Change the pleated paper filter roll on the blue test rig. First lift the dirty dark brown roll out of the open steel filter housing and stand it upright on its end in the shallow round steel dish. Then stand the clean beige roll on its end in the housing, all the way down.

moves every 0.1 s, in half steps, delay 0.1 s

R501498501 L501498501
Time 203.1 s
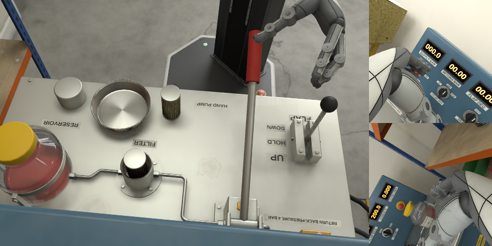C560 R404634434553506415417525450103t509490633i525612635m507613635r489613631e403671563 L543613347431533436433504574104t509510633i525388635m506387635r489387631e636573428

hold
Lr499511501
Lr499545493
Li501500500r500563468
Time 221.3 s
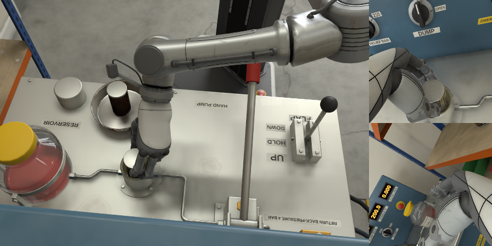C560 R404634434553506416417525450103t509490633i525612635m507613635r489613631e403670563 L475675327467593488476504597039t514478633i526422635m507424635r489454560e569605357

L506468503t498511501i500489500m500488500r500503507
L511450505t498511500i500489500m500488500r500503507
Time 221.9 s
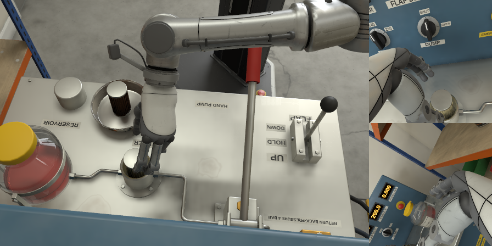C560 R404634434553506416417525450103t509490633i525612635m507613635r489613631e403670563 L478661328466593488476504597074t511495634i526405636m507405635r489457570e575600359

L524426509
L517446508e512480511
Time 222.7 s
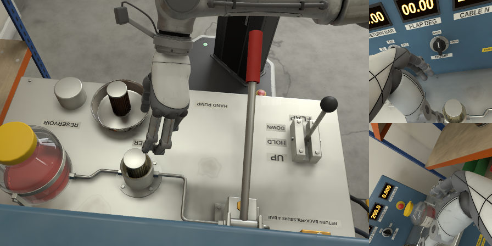C560 R404634434553506416417525450103t509490633i525612635m507613635r489613631e403670563 L483644330467593488476504597074t511494634i526404636m507404635r489457572e581594362

hold
hold
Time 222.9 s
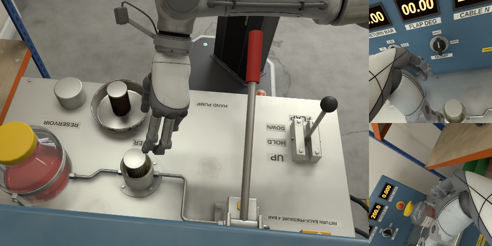C560 R404634434553506416417525450103t509490633i525612635m507613635r489613631e403670563 L483644330467593488476504597074t511494634i526404636m507404635r489457572e581594362

hold
hold
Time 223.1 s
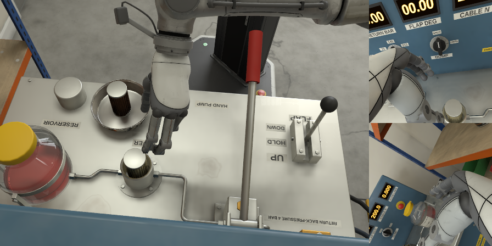C560 R404634434553506416417525450103t509490633i525612635m507613635r489613631e403670563 L483644330467593488476504597074t511494634i526404636m507404635r489457572e581594362

hold
hold
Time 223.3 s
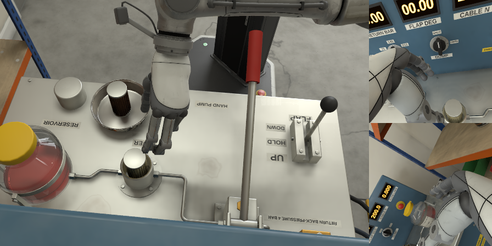C560 R404634434553506416417525450103t509490633i525612635m507613635r489613631e403670563 L483644330467593488476504597074t511494634i526404636m507404635r489457572e581594362

done
